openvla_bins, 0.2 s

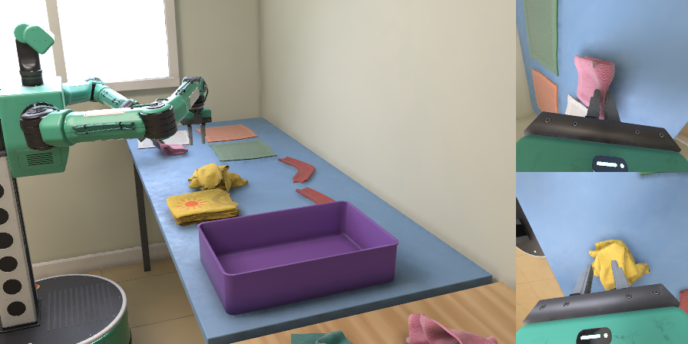R -231 -117 2050, 2 94 34, 95 -13 30, 35. L -428 -122 2392, 58 67 46, -75 67 -4, 9. Base. Camera 740, -2 -94 -34

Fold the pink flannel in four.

128 128 128 128 128 128 82 122 132 128 128 129 126 11 128 128 128
